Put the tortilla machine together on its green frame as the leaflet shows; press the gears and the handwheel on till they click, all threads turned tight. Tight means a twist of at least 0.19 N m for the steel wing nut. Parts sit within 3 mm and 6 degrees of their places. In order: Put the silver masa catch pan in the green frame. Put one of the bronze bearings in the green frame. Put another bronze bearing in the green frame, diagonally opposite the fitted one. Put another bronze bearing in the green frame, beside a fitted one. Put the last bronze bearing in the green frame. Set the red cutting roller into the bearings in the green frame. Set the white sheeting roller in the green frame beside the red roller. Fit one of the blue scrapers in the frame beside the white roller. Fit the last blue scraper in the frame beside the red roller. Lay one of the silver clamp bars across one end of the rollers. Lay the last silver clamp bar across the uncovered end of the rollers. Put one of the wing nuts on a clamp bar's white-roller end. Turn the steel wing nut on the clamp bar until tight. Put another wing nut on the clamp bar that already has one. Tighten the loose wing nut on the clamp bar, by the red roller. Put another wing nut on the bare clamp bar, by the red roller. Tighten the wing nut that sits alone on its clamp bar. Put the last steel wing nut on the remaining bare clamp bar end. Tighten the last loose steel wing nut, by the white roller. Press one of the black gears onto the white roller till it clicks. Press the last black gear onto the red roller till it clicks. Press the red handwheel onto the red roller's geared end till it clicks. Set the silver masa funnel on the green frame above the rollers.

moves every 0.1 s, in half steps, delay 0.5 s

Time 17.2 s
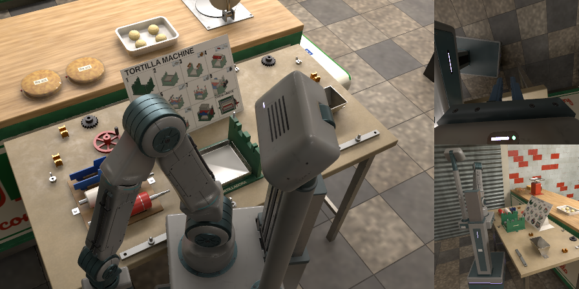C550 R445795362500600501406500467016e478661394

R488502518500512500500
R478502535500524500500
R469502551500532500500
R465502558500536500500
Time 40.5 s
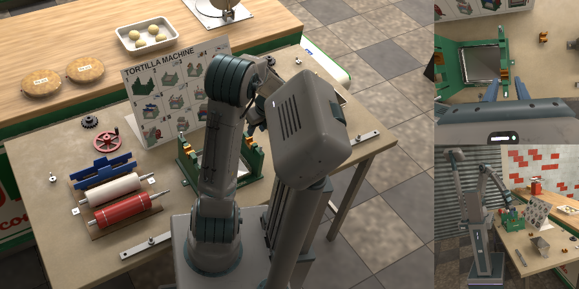C550 R544776496489598518586501551035e516662429

R498500501 B432497549
B432497548
B434497545
B439497543
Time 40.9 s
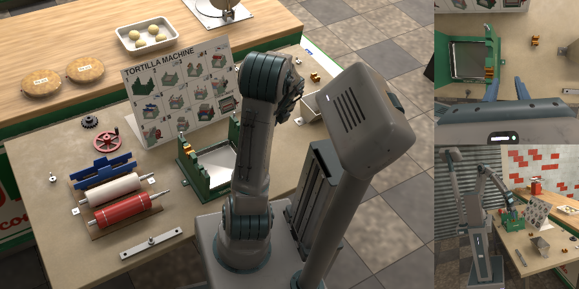C550 R555776502487598516580500560035e535662432

B445498539
B452498532
R500500500 B460499528
B469499521
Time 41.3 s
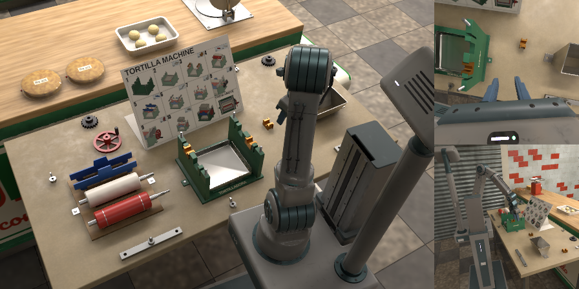C550 R568776512485598514571501571035e559662440

B480499513
B491499506
hold
R499500498
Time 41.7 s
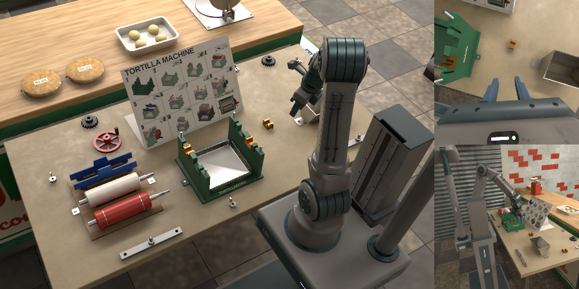C550 R579776521483598512562501579035e578662449

hold
hold
hold
R505506518500504500505 B500500500
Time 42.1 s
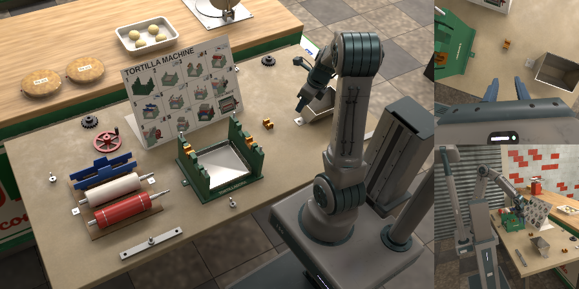C550 R583777526482598512558501581035e585662453

R513512540500506500500
R521520566500510500500
R526526582500514500500
R530528591500516500500
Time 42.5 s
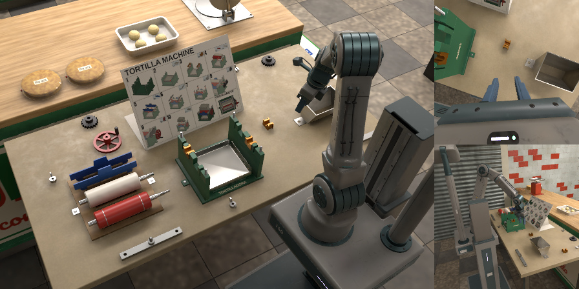C550 R583777525483598512558501581035e585662453

R529530594500516500500
R530530596502518499500
R530530596502518499500
R530528596501516502500
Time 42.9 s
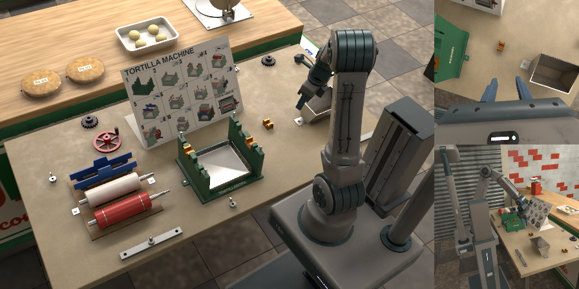C550 R585779533483598512562501579040e583665460

R532528595501516502500
R532530595502516499500
R530530596502516499500
R530530596502516499500
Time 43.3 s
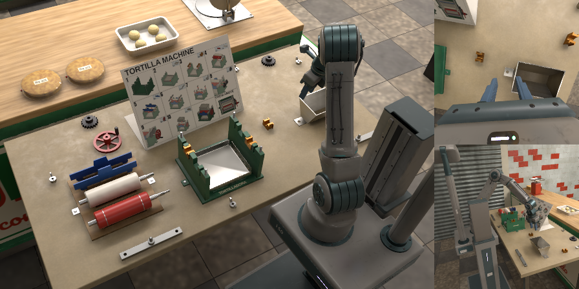C550 R592785553485598514571501571040e582675478

R532528595502518499500
R529530594501518502500
R531532593501518502500
R530538589503516500500
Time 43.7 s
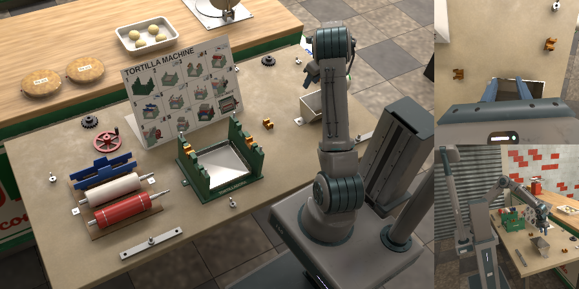C550 R600791573487598516579501562040e583688493

R525542578502516499500
R516542550502514499500
R510536525502510499500
R503518508
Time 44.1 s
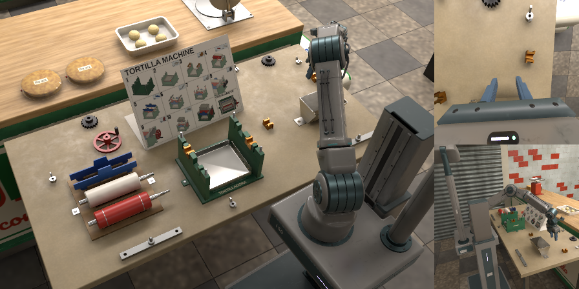C550 R606797593489598517586501552040e587706507

R501506502
R498500501501500502500
hold
hold
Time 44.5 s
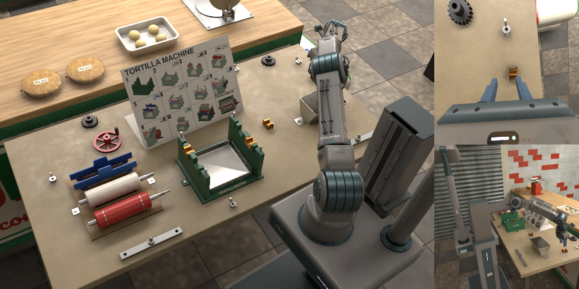C550 R612806609491598518591500541040e594728516

R512510504500502500500
R521522505
R517534507500502500500
R505536507
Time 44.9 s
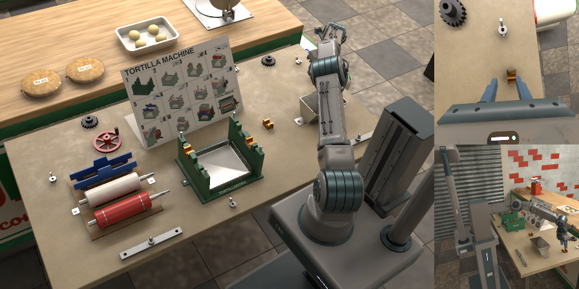C550 R612809610492598519592500540040e594730516

R499534506
R499528506
R500518503
R498506501
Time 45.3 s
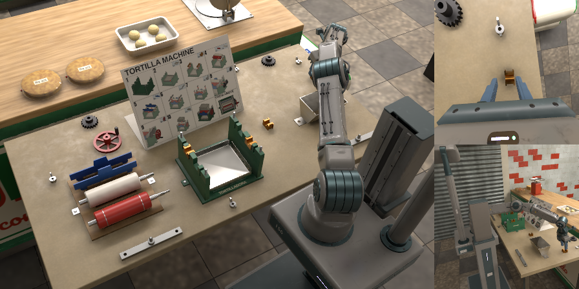C550 R615811610492598519592500539040e596733517

hold
R500500500500500500460
R500500500
hold
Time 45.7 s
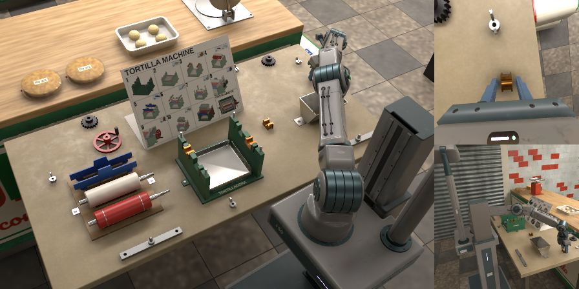C550 R615818612492598519592500538040e598740518

hold
hold
hold
R494480492
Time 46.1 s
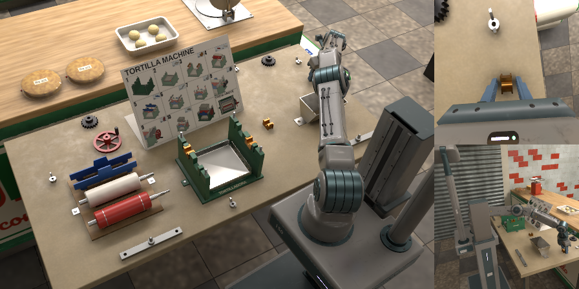C550 R615819612492598519592500538031e598741518

R486460483
R466454458502498499500
R449464433
R434466417499498498500
R434468412497496500500
R434468412e443410447
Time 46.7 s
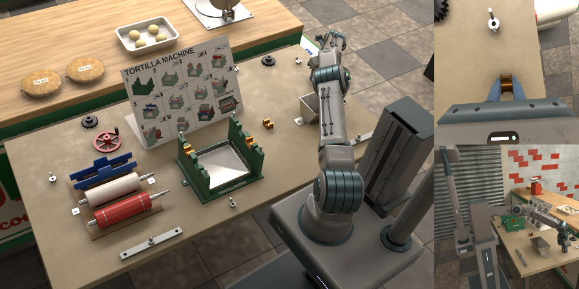C550 R615818611492598519592500538023e597739518

R434468412498498501500e447416442
R433466411499496498500
R433468411
R434468412
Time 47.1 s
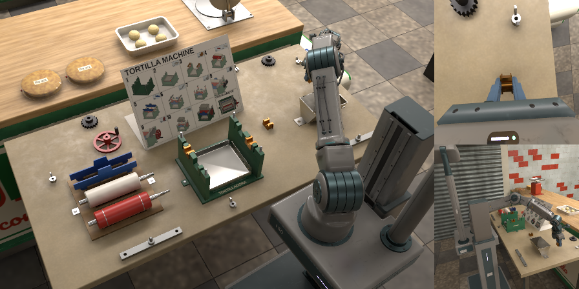C550 R605809600492598520592500539023e586716512

R434468412498498501500
R434468412498496501500
R434468412498496501500
R433466415499496498500
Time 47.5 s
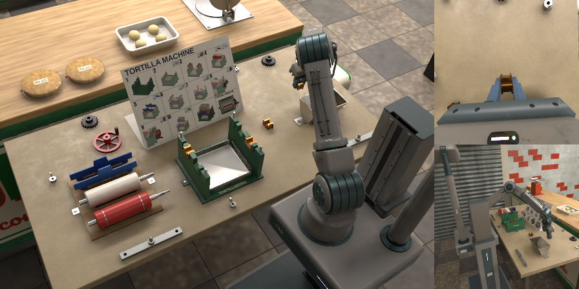C550 R590803581491598520591500542023e574697500

R433466415
R432468413500498500500
R434468412500496500500
R434468412
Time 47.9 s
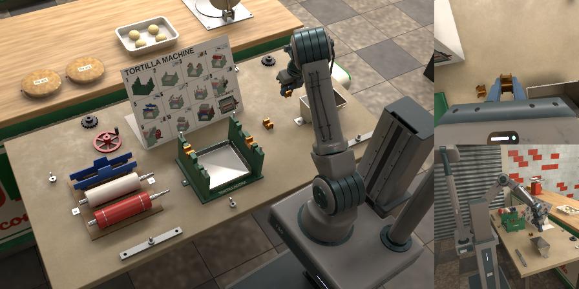C550 R575796563491598519590500543023e567684485

R432468413498498501500
R432468413498496501500
R432468413
R433474415500498500500
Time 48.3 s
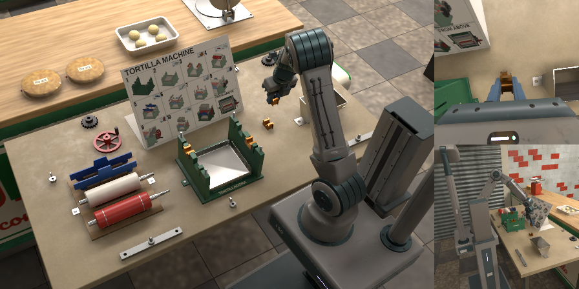C550 R560789545491598519589500545023e563674469

R435486418500496500500
R453504440
R473520465
R491518487
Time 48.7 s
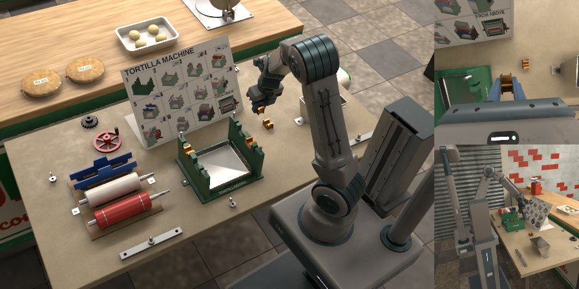C550 R547784529490598519588500547023e562666452

R498508497
hold
hold
hold
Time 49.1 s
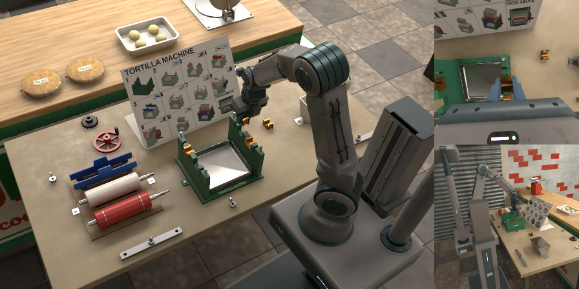C550 R532780510490598519587500549023e563663440

R508512504
R515524507498502501500
R511532505
R504534502
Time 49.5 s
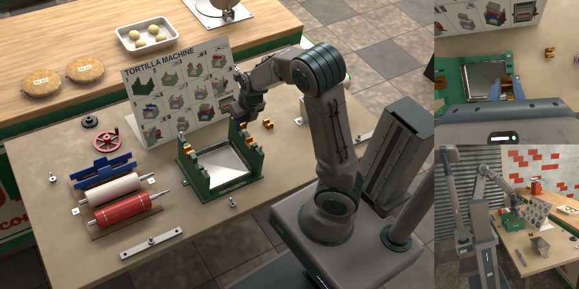C550 R531783509489598518587500550023e562664441

R502534499
R500530500
R500518500
hold
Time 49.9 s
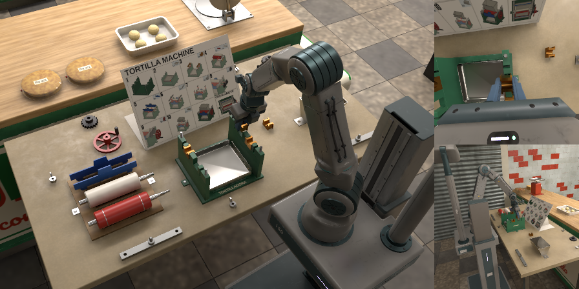C550 R532785509489598518587501549023e561664443

hold
R500502500500500500512
hold
hold
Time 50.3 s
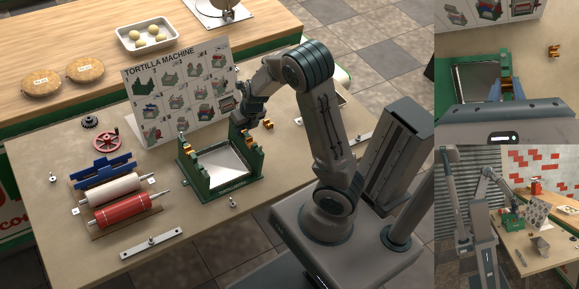C550 R533793510489598518587501549023e557667447

hold
hold
hold
R502476496
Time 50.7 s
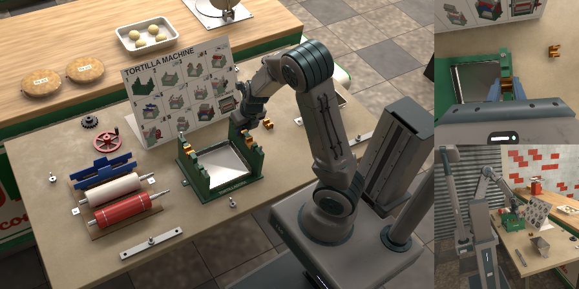C550 R533793510489598518587501549035e557667448

R505454494
R517440503496500498500
R526446523494500495505
R541480555491500494500
R556518576491500494500
R564540587491500494500
